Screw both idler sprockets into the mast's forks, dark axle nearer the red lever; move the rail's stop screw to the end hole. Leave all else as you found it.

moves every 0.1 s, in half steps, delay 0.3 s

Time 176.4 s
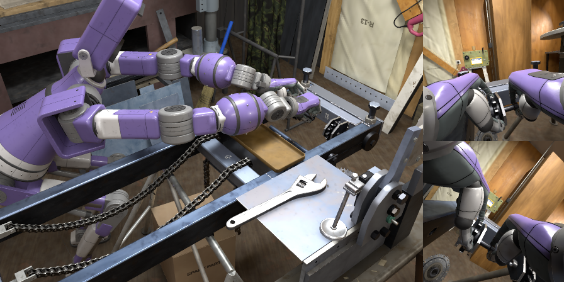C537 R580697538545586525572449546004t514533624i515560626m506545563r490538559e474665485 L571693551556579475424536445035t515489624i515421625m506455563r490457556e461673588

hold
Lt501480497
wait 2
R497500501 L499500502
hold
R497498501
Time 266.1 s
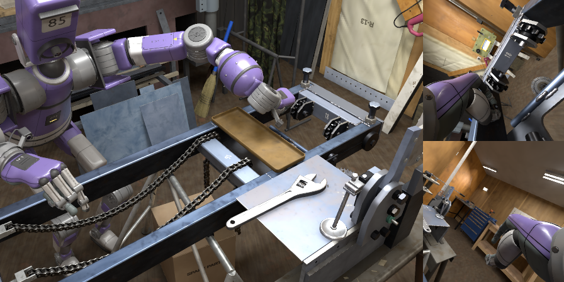C537 R435642387553580472571440463016t515525624i516569625m507544574r490540566e335665418 L555698547494586551422528445004t515467624i516440625m507455562r490458556e489642563

Le500502500
hold
hold
hold
hold
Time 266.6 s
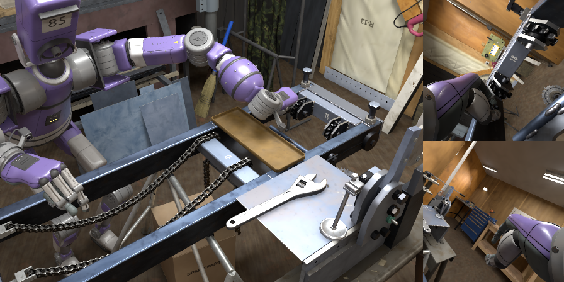C537 R435642387553580472571440463016t515525624i516569625m507544574r490540566e335665418 L559698550503582557425539447004t515467624i516440625m507455562r490458556e489645562

L499500502
L497500503
L497500503t503484495r500499500
L497500503
L497500503
L498500506
L499500504499500502500
L499500502499500504500
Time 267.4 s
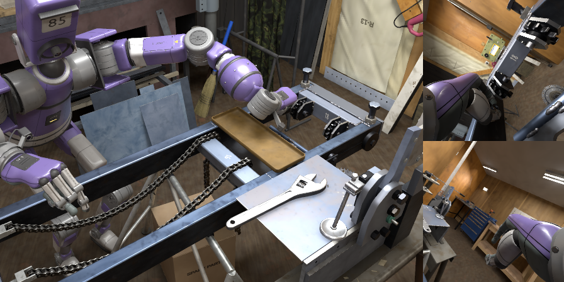C537 R435642387553580472571440463016t515525624i516569625m507544574r490540566e335665418 L558698550502582557425539447005t516467624i516440625m507455562r490457556e489645563

L499500502494500511500
L501500503489500515500
L502500501489500515500
L502500501492500512500
L503500499496500507500
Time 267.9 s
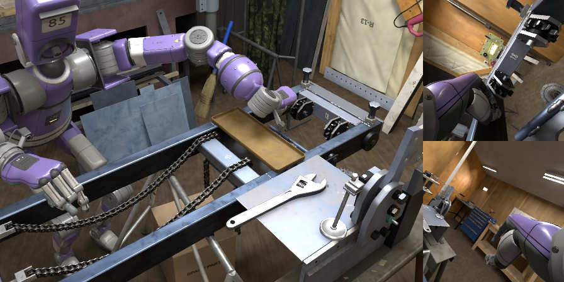C537 R436642387553580472571440463016t515525624i516569625m507544574r490540566e335665418 L558698551499583555423535446004t517466624i516439625m507455562r490457556e489644564

L503500497t500486495
L504500495
L504500493
hold
hold
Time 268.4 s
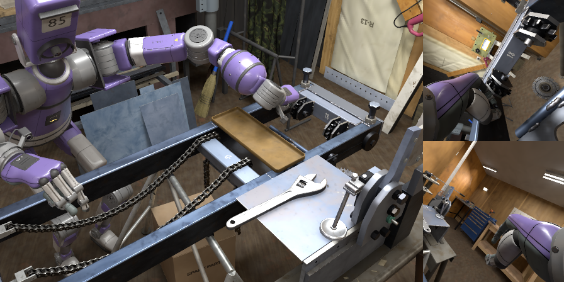C537 R435642387553580472571440463016t515525624i516569625m507544574r490540566e335665418 L558698551492586550421525444004t517466624i516439625m507455562r490457556e489644564

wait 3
L501500498t501492498i501509498
L498500499t501500500i500501500
Lt500501500i500499500
L500498500t500502500i500499499
L501496498t500502500i500499499
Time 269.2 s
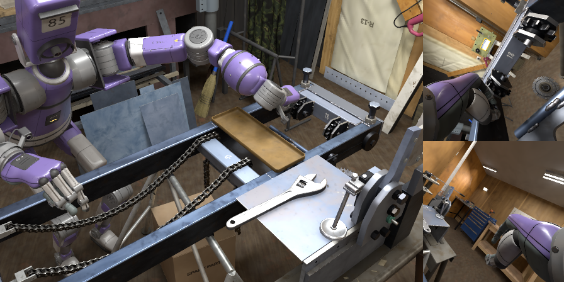C537 R435642387553580472571440463016t515525624i516569625m507544574r490540566e335665418 L558698551492586550421525444004t515467624i516439625m507455562r490457556e489644564

L499490496501500496500t500503500i500498500
L499480489504500495500i500498500
L499470485504500493500i500499500m500500501r500501501
L499458479504500495500t500501500m500501506r500502505
L499450477502498494500t500501500m500500507r500501505
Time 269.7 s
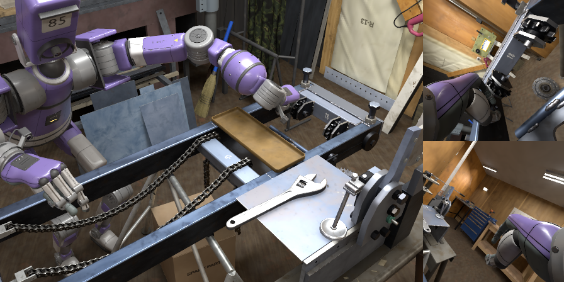C537 R436642387553580472571440463016t515525624i516569625m507544574r490540566e335665418 L558697550493586550421526444009t515469624i515436625m507455562r490457556e489644564

L500446475496494494500m500501507r500501505
L498446474488488492500t500501500i499499500m499499504r500501505
L497458478479482487500m499500502r500501504
L494472481472476482500m500500502r500501503
L492486485466472481500m500500502
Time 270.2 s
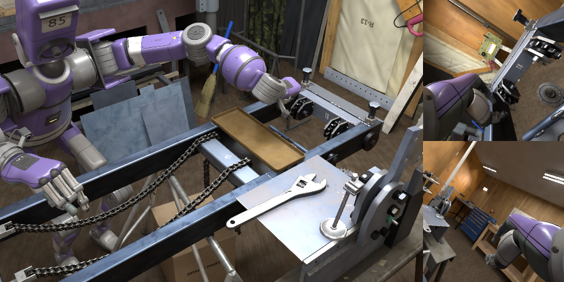C537 R435642387553580472571440463016t515525624i516569625m507544574r490540566e335665418 L558685545497586551424531443011t515471624i515435625m507456569r490458561e488639560

L492492485463470477500m500500502
L490494484463468477500m500500502
L490494484463468477500i500501500
L490496484463470479500
L489498484463468479500
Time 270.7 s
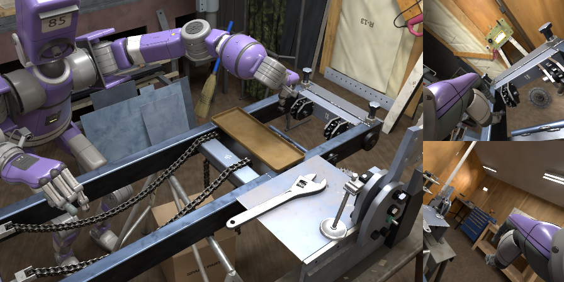C537 R436642387553580472571440463016t515525624i516569625m507544574r490540566e335665418 L557679539503596527443523421012t515472624i515433625m506456573r490460566e488637560

L489498484463468479500
L489498484463470477500
L490498484463468477500
L489498484463468479500
L489498482463468479500
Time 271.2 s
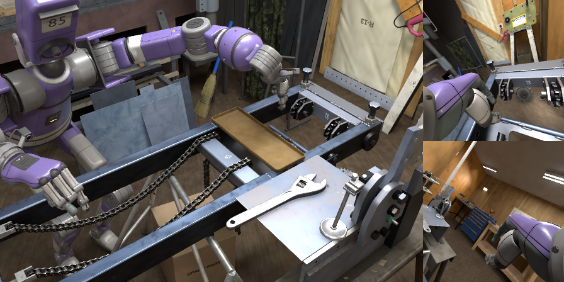C537 R435642387553580472571440463016t515525624i516569625m507544574r490540566e335665418 L554678533520598496472501404012t515472624i515434625m507456574r490460566e488637566

L489498482461468477500
L489498482463468477500e497506528
L489500482463470479500e494502530
L489500482464472480500e496504526
L491502482466472481500e500514521
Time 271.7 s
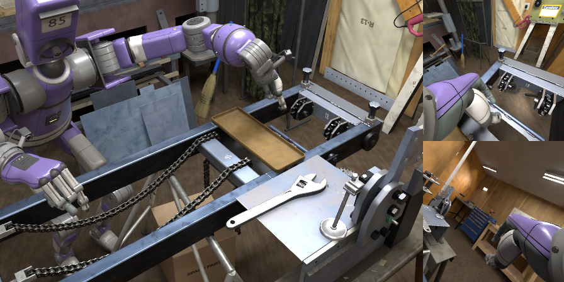C537 R435642387553580472571440463016t515525624i516569625m507544574r490540566e335665418 L552677527544586473498471404012t515472624i515434625m507456574r490460566e487639575

L492500485473478485500e498508514
L494500492482486490500e499502508
L497500495491492495500e501506503
hold
hold
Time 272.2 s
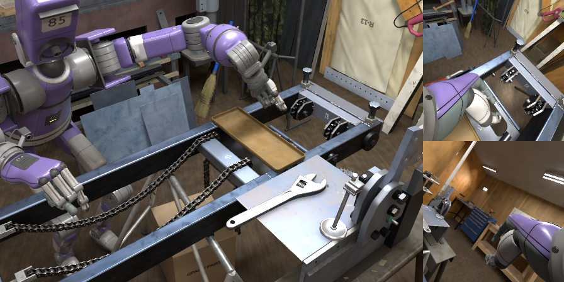C537 R435642387553580472570440463016t515525624i516569625m507544574r490540566e335665418 L551676522566566464512443419012t515472624i515434625m507456574r490460566e487641581

hold
Li500499500
Lt515496500i500489501m500501504r500500502
Lt539477492i500462497m498491530r500501516
Lt549458477i503440485m496449551r497475547
Lt535444462i509440474m494405532r493424547
